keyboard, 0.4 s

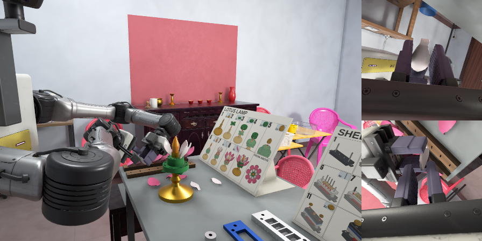R -166 260 786, 43 59 68, -44 80 -41, 17. L -139 294 829, -53 65 -54, 78 13 -61, 27. Base. Camera 1178, 0 17 98, 100 0 0

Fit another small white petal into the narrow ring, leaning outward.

R> d9 f11 w14 e1 j1 L> x26
